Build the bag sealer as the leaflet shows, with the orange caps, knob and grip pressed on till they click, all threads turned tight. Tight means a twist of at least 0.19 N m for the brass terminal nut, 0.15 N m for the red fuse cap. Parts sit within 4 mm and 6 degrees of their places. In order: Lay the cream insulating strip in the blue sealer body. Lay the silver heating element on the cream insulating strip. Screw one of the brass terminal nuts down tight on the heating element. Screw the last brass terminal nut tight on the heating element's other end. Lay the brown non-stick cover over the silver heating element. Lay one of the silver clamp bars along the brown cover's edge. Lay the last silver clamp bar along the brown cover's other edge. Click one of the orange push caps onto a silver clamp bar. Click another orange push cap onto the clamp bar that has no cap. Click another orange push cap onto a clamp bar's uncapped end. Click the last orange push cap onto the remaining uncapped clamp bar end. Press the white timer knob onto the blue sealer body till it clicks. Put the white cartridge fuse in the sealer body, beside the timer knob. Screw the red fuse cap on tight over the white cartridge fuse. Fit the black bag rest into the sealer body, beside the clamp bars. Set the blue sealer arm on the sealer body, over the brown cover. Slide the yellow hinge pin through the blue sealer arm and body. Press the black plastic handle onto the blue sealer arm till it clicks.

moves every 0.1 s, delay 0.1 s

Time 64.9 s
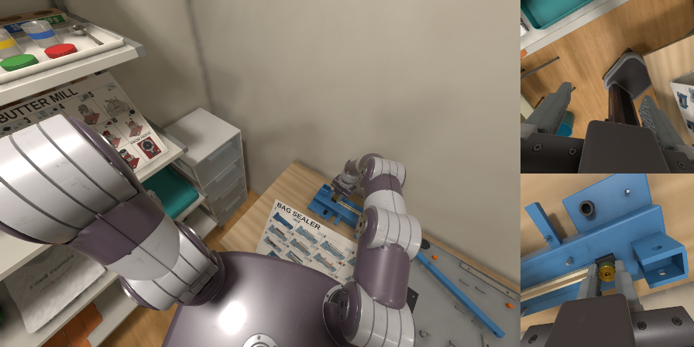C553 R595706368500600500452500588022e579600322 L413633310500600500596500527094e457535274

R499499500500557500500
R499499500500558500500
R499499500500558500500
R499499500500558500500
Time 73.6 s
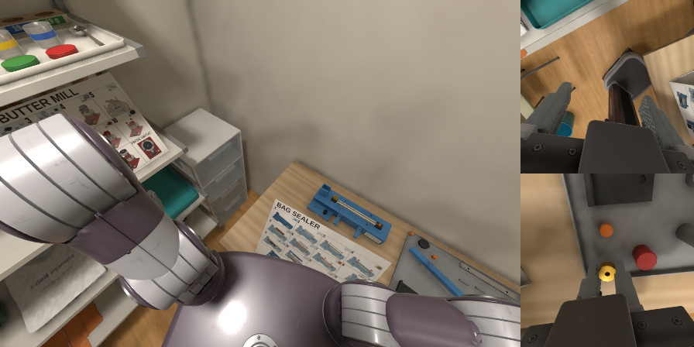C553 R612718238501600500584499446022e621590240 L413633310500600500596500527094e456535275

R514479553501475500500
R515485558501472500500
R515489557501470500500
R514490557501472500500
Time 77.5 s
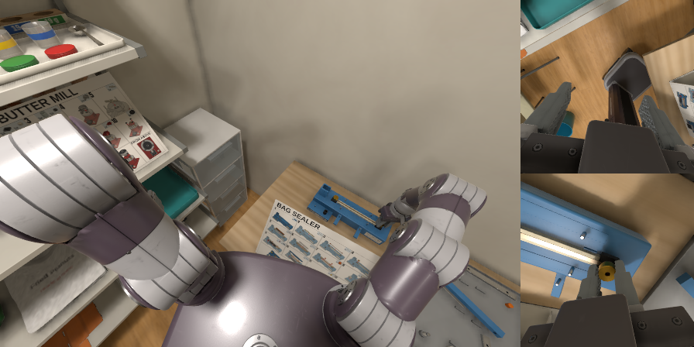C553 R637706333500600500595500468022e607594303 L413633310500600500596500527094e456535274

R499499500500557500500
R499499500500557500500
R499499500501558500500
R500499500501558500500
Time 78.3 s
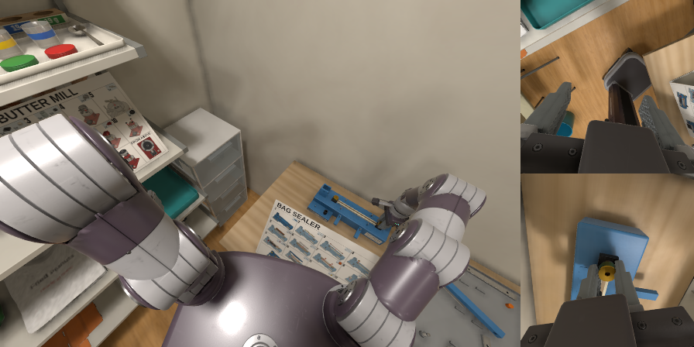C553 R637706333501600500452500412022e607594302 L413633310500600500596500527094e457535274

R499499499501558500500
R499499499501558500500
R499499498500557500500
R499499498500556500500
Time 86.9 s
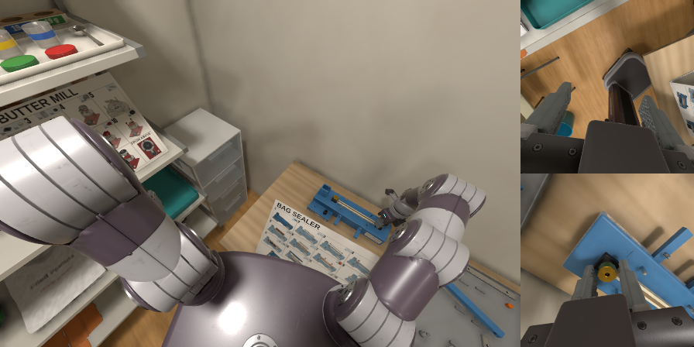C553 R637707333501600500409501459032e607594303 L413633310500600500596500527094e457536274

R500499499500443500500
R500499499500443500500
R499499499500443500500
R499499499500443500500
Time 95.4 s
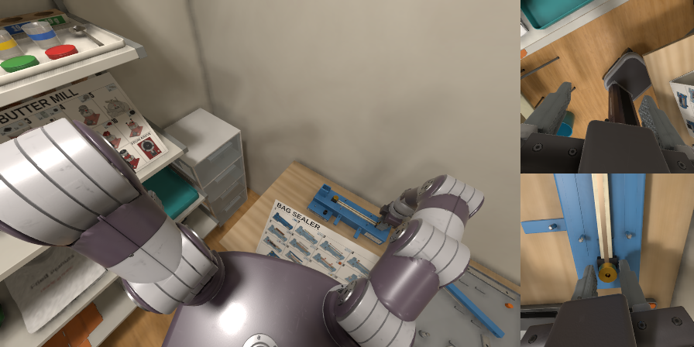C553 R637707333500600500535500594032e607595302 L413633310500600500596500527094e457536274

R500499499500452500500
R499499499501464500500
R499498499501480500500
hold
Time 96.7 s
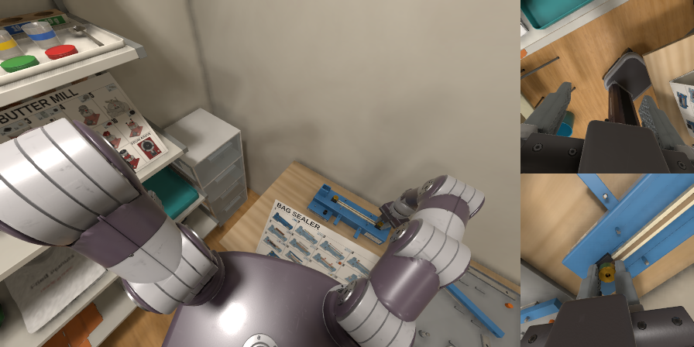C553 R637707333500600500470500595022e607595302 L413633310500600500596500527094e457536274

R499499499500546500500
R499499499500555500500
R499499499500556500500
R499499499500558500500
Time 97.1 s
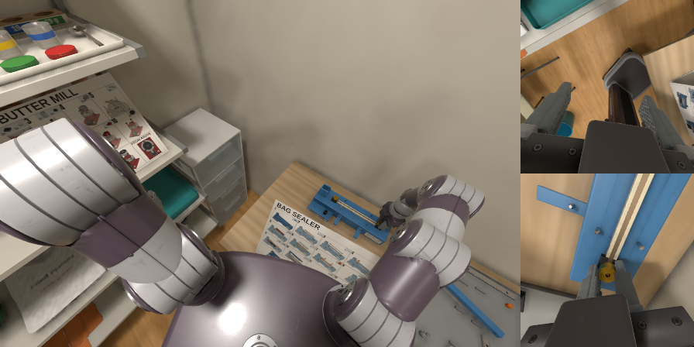C553 R637707333501600500536500593022e606595302 L413633310500600500596500527094e457536273

R499499499500558500500
R499499499501557500500
R499499499501557500500
R499499499500558500500
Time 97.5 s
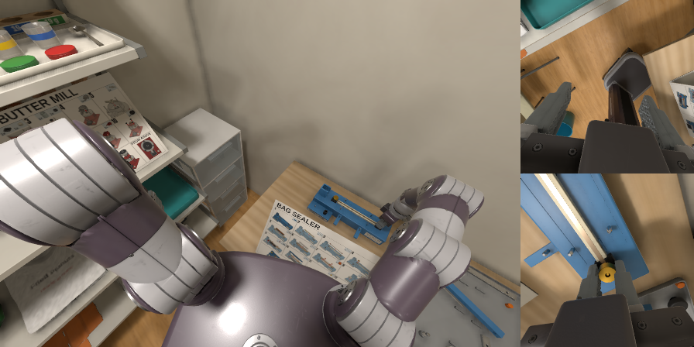C553 R637707333501600500595499532022e606595302 L413633310500600500596500527094e457536273

R499499499500558500500
R499499499501558500500
R499499499501558500500
R499499499501557501500
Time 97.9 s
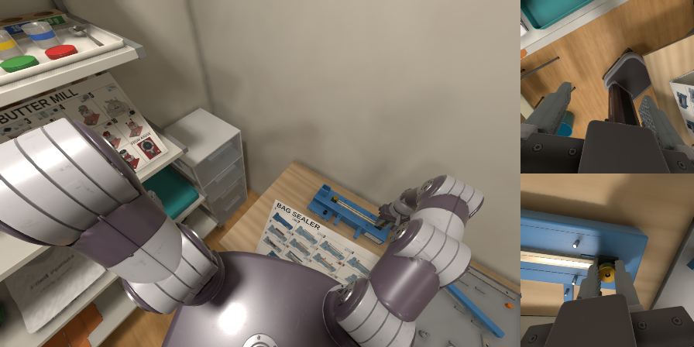C553 R637707333501600500585499447022e606595302 L413633310500600500596500527094e457536273

R499499499501557501500
R498499499501557501500
R498499499501558501500
R498499499501558501500
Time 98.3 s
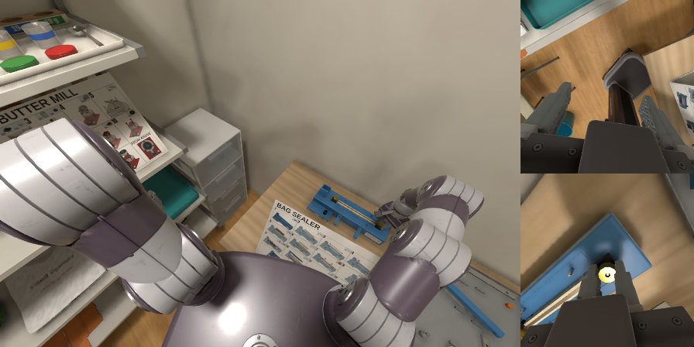C553 R637707333501600500515500401022e606595302 L413633310500600500596500527094e457536273

R498499499501557500500
R498499499501557500500
R498499499501558500500
R498499499501558500500
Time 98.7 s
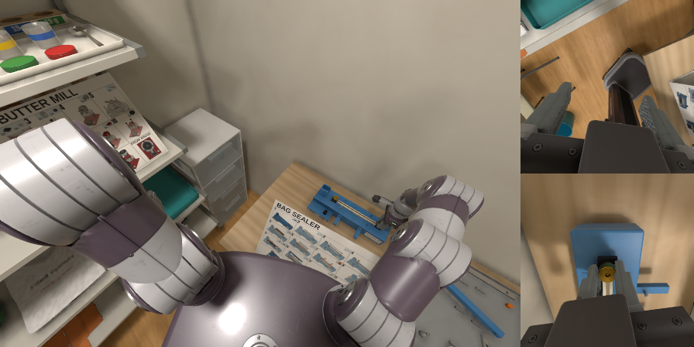C553 R637707333501600500434501425022e606595302 L413633310500600500596500527094e457536273

R499499500501557500500
R499499500501557500500
R499499500501556500500
R499499500501548500500
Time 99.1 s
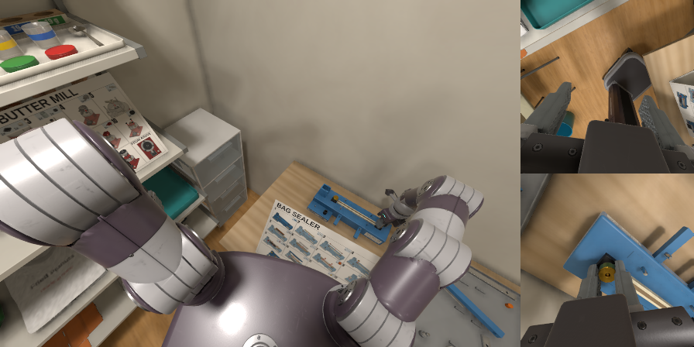C553 R637707333501600500400501503022e606596302 L413633310500600500596500527094e457536274

R499499500501537500500
R499499500501520500500
R499499500501507500510
hold
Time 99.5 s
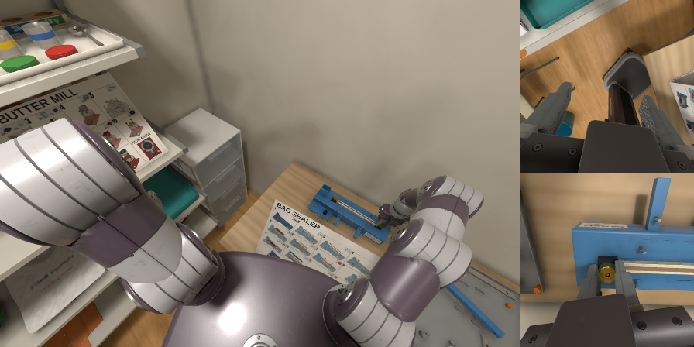C553 R637707333501600500411500546022e606596302 L413633310500600500596500527094e457536274

hold
hold
R500499499500495500500
R500499499500475500500
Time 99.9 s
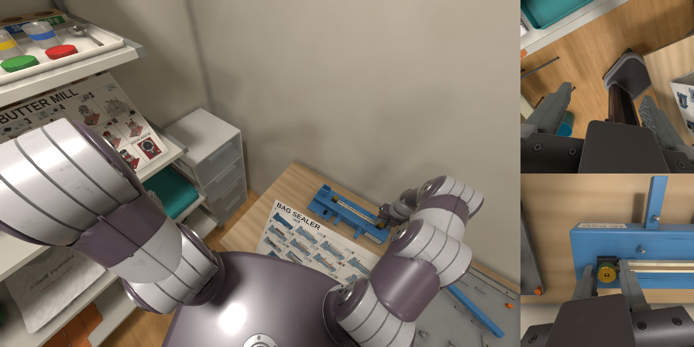C553 R637707333501600501411500546032e606596302 L413633310500600500596500527094e457536274

R499499499500454500500
R499498499500445500500
R500498499500443500500
R500499499500442500500
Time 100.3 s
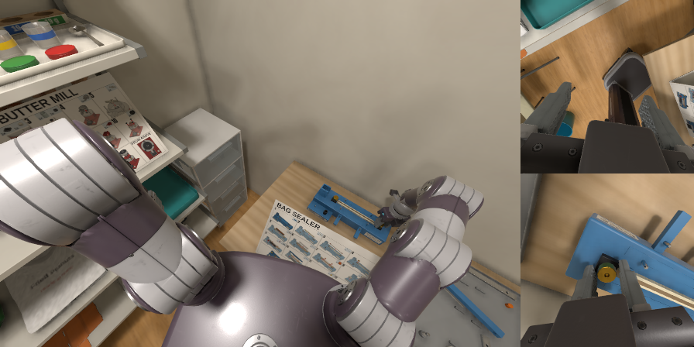C553 R637707333500600500402500479032e606596302 L413633310500600500596500527094e457536274

R499500499500443500500
R499499500500442500500
R499499500500443500500
R499499499500443500500
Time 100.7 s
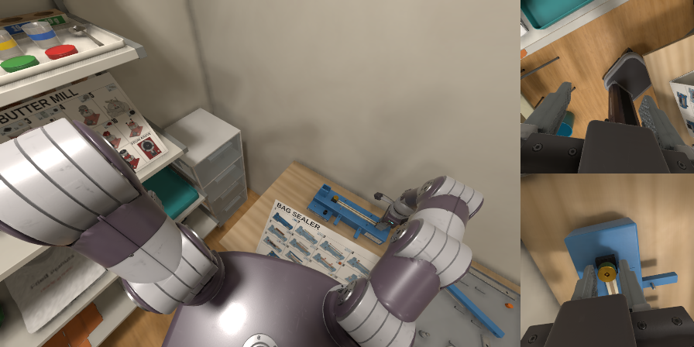C553 R637707333500600500453500412032e606596302 L413633310500600500596500527094e457536274

R500499499500443500500
R500499499500442500500
R499499499500442500500
R499499499500442500500
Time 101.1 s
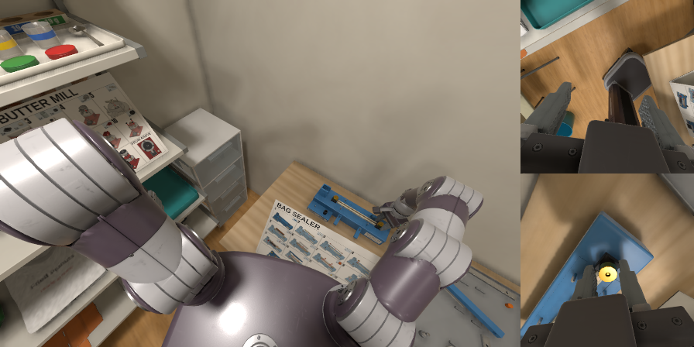C553 R637707333500600500537500407032e606596302 L413633310500600500596500527094e457536274

R500499499500443499500
R500499499500443499500
R499499499500443500500
R499499499500443500500
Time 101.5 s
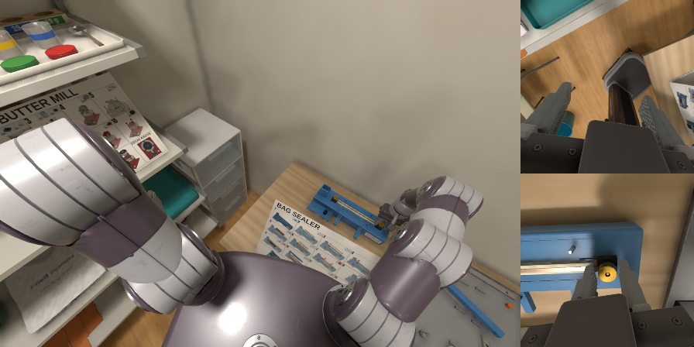C553 R637707333501600500595499469032e606596302 L413633310500600500596500527094e457536274

R500499499500442500500
R500499500500443500500
R499499500500442500500
R499499499500442499500
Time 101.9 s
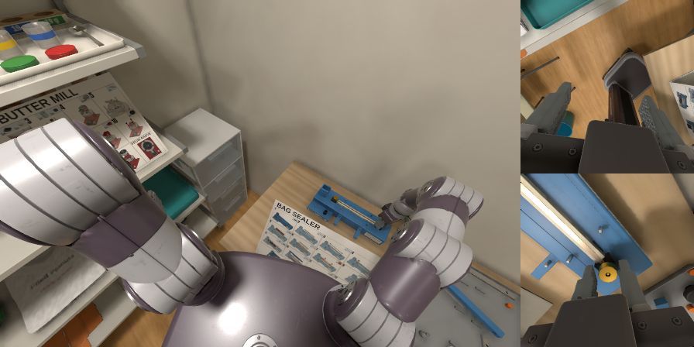C553 R637707333500600500585500553032e606596302 L413633310500600500596500527094e457536274

R500498499500443499500
R500498499500442500500
R499499499500444500500
R499500499500453500500
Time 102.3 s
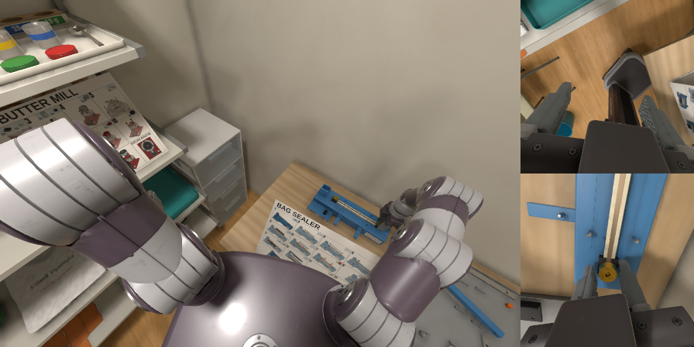C553 R637707333500600500514500599032e606596302 L413633310500600500596500527094e457536274

R500499500500463500500
R500499500501480500500
R499499499501494500500
hold
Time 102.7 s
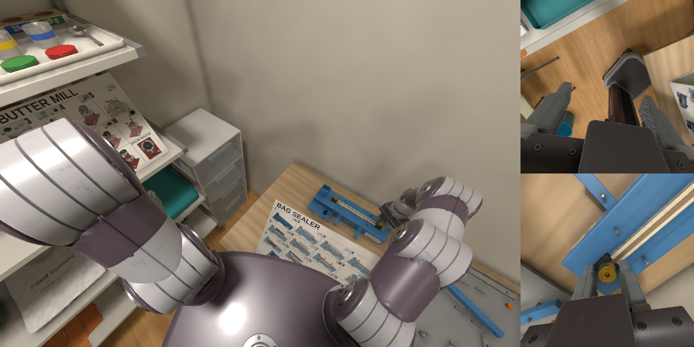C553 R637707333500600501470499595032e606596302 L413633310500600500596500527094e457536273

hold
R500499499500500500468
hold
hold
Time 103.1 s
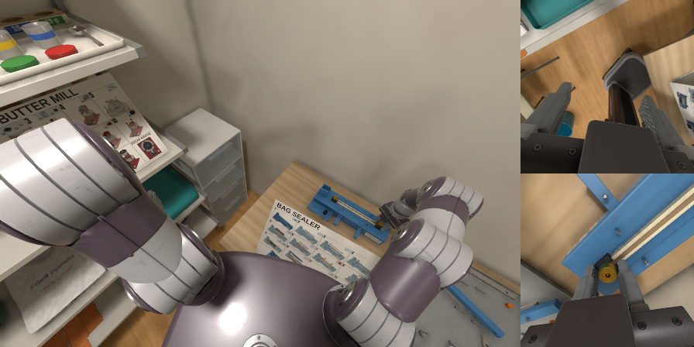C553 R637707333500600501469499595022e606596302 L413633310500600500596500527094e457536274

hold
R500499499500504499500
R500499499500524500500
R500499499500546500500
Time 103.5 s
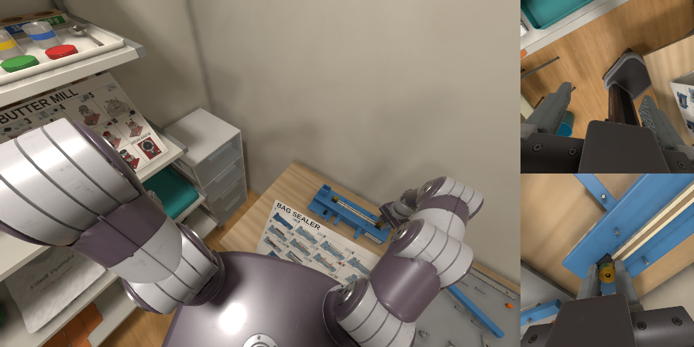C553 R637707333500600501484499599022e606596302 L413633310500600500596500527094e457536274

R500499499500555500500
R500499499500556500500
R500499499500556500500
R499499499500557500500
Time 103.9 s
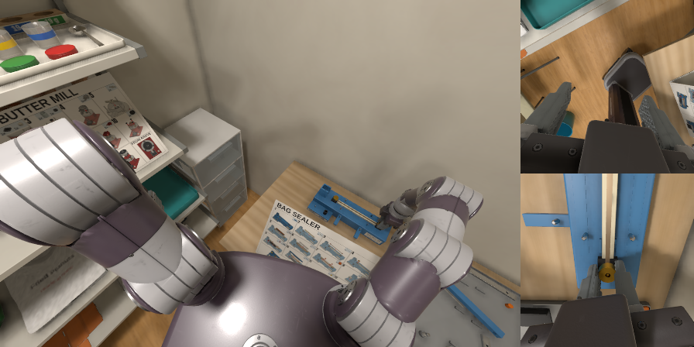C553 R637707333501600500564499577022e606596302 L413633310500600500596500527094e457536273

R499499499500556500500
R499499499500557500500e502498502 Le500501500
R499499498500557500500
R499499498501557501500
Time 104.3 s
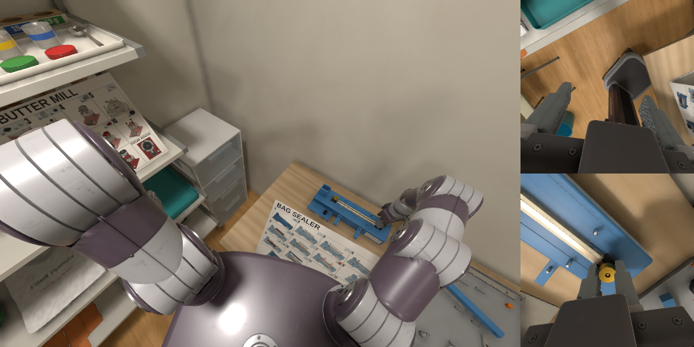C553 R637707333501600500600499502022e606595302 L413633310500600500596500527094e457536273

R499499498501557500500
R499499498500556500500
R498499498500556501500
R498499499500556501500
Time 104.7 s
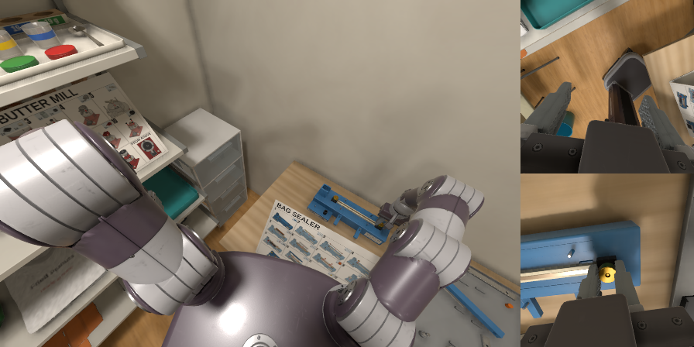C553 R637707333501600500567500425022e606595302 L413633310500600500596500527094e457536273

R498499499500557501500
R498499499500557501500
R498499499501557501500
R498499499501556501500
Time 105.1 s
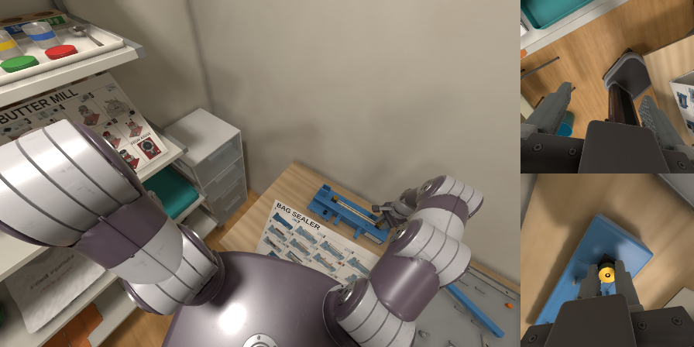C553 R637707333501600500487500401022e606596302 L413633310500600500596500527094e457536273

R498499499501557500500
R498499499501556500500
R498499500501548500500
R498499500501537500500
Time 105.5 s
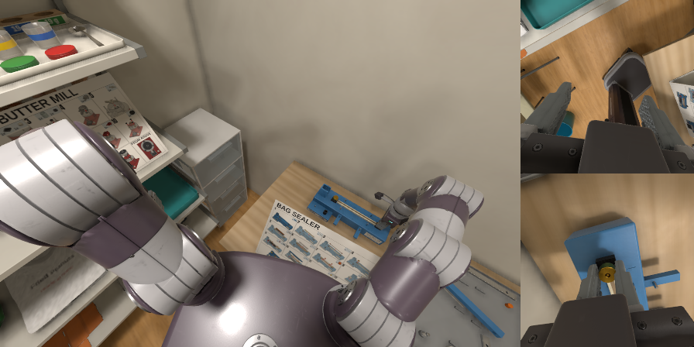C553 R637707333501600500420501440022e606596302 L413633310500600500596500527094e457536274

R498499500500521500500
hold
hold
hold
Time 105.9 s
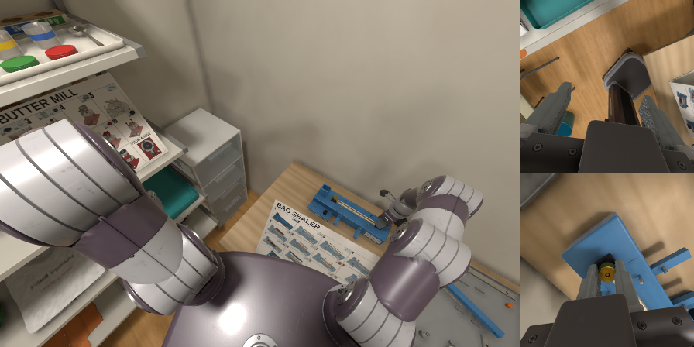C553 R637707333501600500411501455022e606596302 L413633310500600500596500527094e457536274

R499499499501502501510
R499499499501501501509
hold
hold
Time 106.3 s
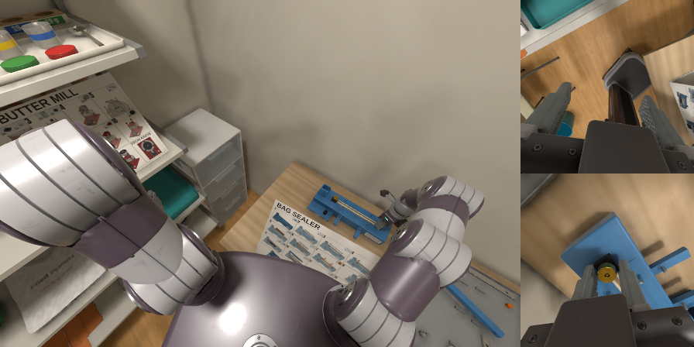C553 R637707333500600501410500456031e607596302 L413633310500600500596500527094e457536273

R500490499
R499475498
R499468483500499499500
R499473458500497500500
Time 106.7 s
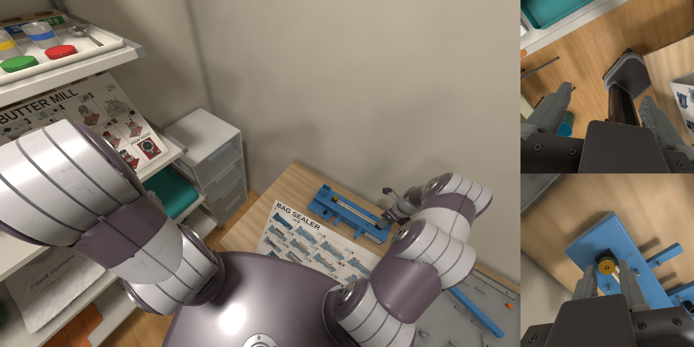C553 R637699330501600501411501455031e605588299 L413634310500600500596500527094e457536273

R499481440500496500469
R498488434499495500500
R498492433499494501500
R498494433499493501500
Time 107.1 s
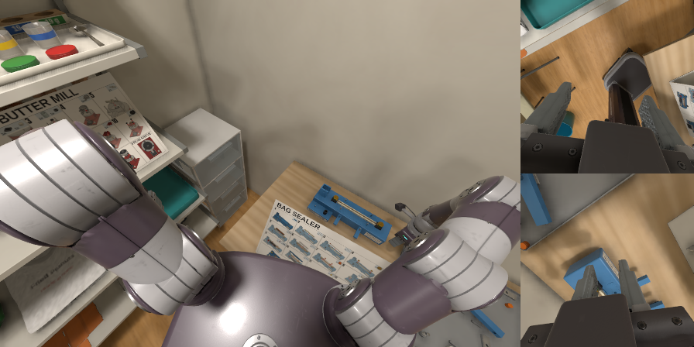C553 R637693303501600502414501449031e608575284 L413633310500600500596500527094e457536274

R498495433498492500500
R498495432498491500500
R498495433499491500500
R498495432499491500500
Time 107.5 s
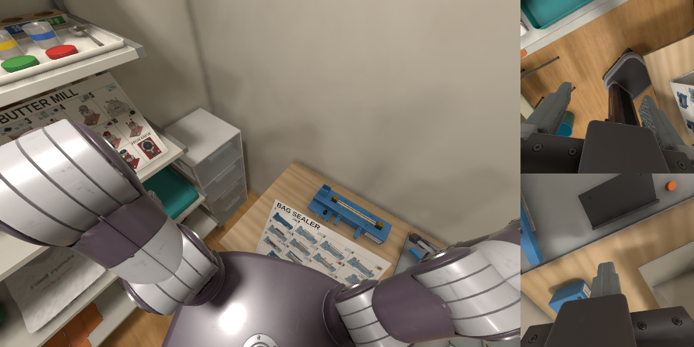C553 R636691274501600501421502438000e611570266 L413633310500600500596500527094e457536274

R498495433499491500500
R498495432498492500500
R498496432498492500500
R498499433499492500500
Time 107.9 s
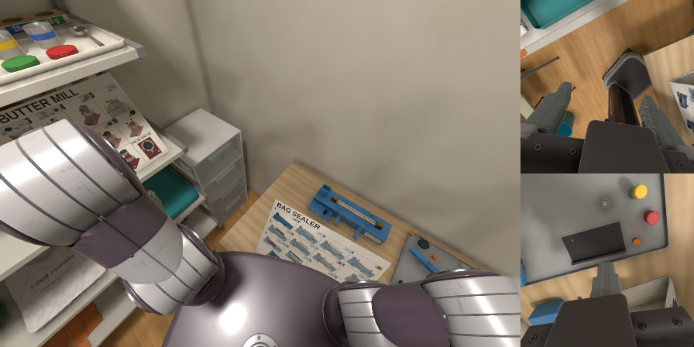C553 R636689246501600501430502429000e611567246 L413633310500600500596500527094e457536274

R499507435499493500500
R499520438498494500500
R498536451498495501500
R499550470498496500500
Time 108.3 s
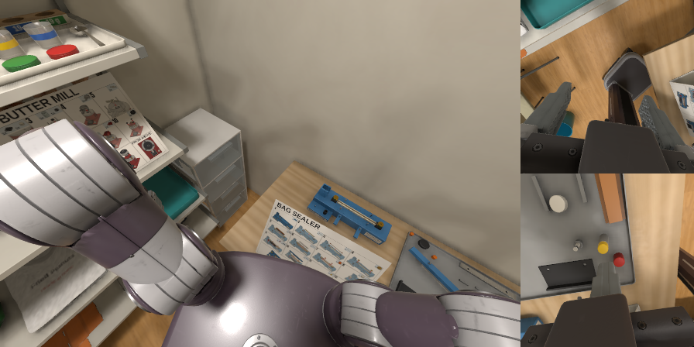C553 R636698220500600501437501423000e613576228 L413633310500600500596500527094e457536274

R499549487
R498538496499499500500
R498523499
R499510500
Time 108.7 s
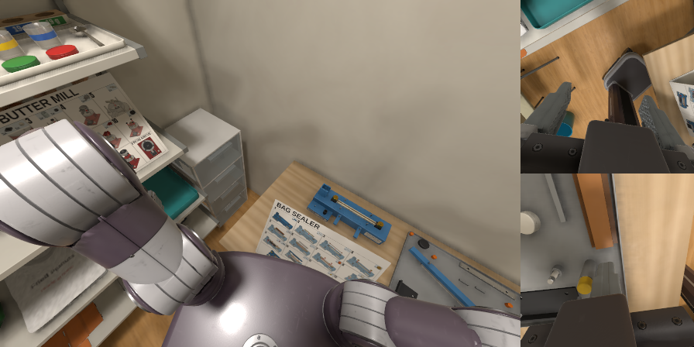C553 R635715217500600501438500421000e618591223 L413633310500600500596500527094e457536274

hold
hold
hold
hold
hold
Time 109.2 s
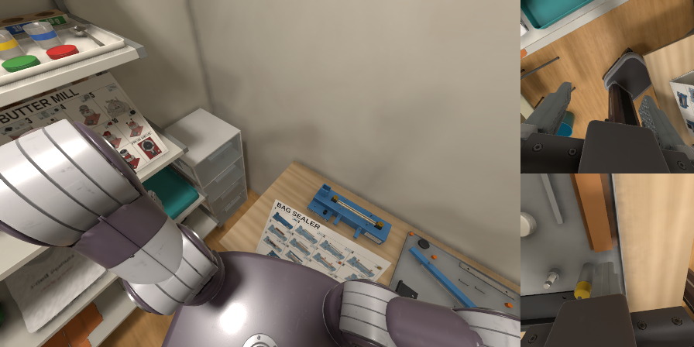C553 R635716217500600500438500421000e618592223 L413633310500600500596500527094e457536274

R500499502
hold
hold
hold
R499509501
